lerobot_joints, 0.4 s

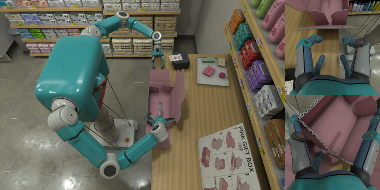R joints 33 34 -29 93 -98 75 -142, 463 -117 906, 2 72 -70, 100 -3 -1, 126, tips 0 -86 116, 100 0 105, 0 94 110, -47 0 123. L joints 39 69 -50 92 -49 57 -130, 451 265 945, 5 -81 -58, -74 -42 53, 68, tips 0 41 123, 40 0 123, 0 -40 123, -40 0 123. Torso joints 492. Base. Camera 430 -581 1891, -7 54 -84, 100 6 -5
{"right_j1.pos": 33.5, "right_j2.pos": 33.8, "right_j3.pos": -29.1, "right_j4.pos": 93.5, "right_j5.pos": -98.3, "right_j6.pos": 74.9, "right_j7.pos": -141.6, "right_grip.pos": 100, "right_thumb_x.pos": 0.0, "right_thumb_y.pos": -85.7, "right_thumb_z.pos": 115.7, "right_index_x.pos": 99.5, "right_index_y.pos": 0.0, "right_index_z.pos": 105.3, "right_middle_x.pos": 0.0, "right_middle_y.pos": 94.3, "right_middle_z.pos": 109.9, "right_ring_x.pos": -47.3, "right_ring_y.pos": 0.0, "right_ring_z.pos": 123.0, "left_j1.pos": 39.0, "left_j2.pos": 69.1, "left_j3.pos": -50.3, "left_j4.pos": 92.2, "left_j5.pos": -49.0, "left_j6.pos": 57.2, "left_j7.pos": -130.5, "left_grip.pos": 54, "left_thumb_x.pos": 0.0, "left_thumb_y.pos": 40.9, "left_thumb_z.pos": 123.1, "left_index_x.pos": 40.3, "left_index_y.pos": 0.0, "left_index_z.pos": 122.9, "left_middle_x.pos": 0.0, "left_middle_y.pos": -40.2, "left_middle_z.pos": 123.0, "left_ring_x.pos": -40.3, "left_ring_y.pos": 0.0, "left_ring_z.pos": 123.3, "t1.pos": 492.4, "forward.pos": 0.0, "left.pos": 0.0, "turn_left.pos": 0.0}

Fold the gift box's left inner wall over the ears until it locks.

{"right_j1.pos": 33.4, "right_j2.pos": 33.6, "right_j3.pos": -29.4, "right_j4.pos": 92.9, "right_j5.pos": -98.4, "right_j6.pos": 74.9, "right_j7.pos": -141.8, "right_grip.pos": 100, "right_thumb_x.pos": 1.0, "right_thumb_y.pos": -82.2, "right_thumb_z.pos": 118.0, "right_index_x.pos": 100.0, "right_index_y.pos": 0.0, "right_index_z.pos": 104.3, "right_middle_x.pos": 3.0, "right_middle_y.pos": 91.7, "right_middle_z.pos": 112.0, "right_ring_x.pos": -64.7, "right_ring_y.pos": 0.0, "right_ring_z.pos": 121.4, "left_j1.pos": 35.6, "left_j2.pos": 64.0, "left_j3.pos": -50.8, "left_j4.pos": 86.2, "left_j5.pos": -48.2, "left_j6.pos": 56.6, "left_j7.pos": -133.6, "left_grip.pos": 54, "left_thumb_x.pos": 0.0, "left_thumb_y.pos": 40.5, "left_thumb_z.pos": 123.3, "left_index_x.pos": 40.5, "left_index_y.pos": 0.0, "left_index_z.pos": 123.6, "left_middle_x.pos": 0.0, "left_middle_y.pos": -40.5, "left_middle_z.pos": 123.0, "left_ring_x.pos": -40.6, "left_ring_y.pos": 0.0, "left_ring_z.pos": 123.4, "t1.pos": 492.4, "forward.pos": -0.1, "left.pos": 0.0, "turn_left.pos": 0.0}
